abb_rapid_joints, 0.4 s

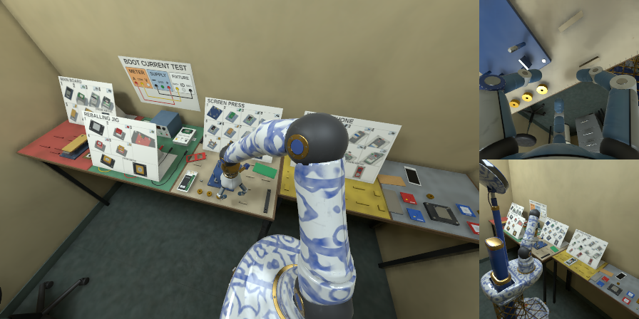R joints -25 32 25 112 -20 39 -146, 361 305 55, 0 2 -100, -89 -47 -1, 60, tips 0 -38 140, 33 19 139, -33 19 140. Torso joints 529. Base. Camera 14 171 727, 62 17 -77, 27 -96 0
MoveAbsJ [-24.9,32.4,24.7,112.4,-19.6,38.8,-146.2], vmax, fine, tool0;
g_MoveTo 60.2;
Set_thumb [0.0,-38.0,139.8];
Set_index [32.9,19.2,139.5];
Set_middle [-33.1,19.3,139.9];
Set_torso [528.9];
Set_base [0.0,0.0,0.0];

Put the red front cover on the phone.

g_MoveTo 60.0;
Set_thumb [0.0,-38.0,139.9];
Set_index [32.8,19.2,139.6];
Set_middle [-32.9,19.3,140.0];
Set_base [4.9,86.7,0.1];
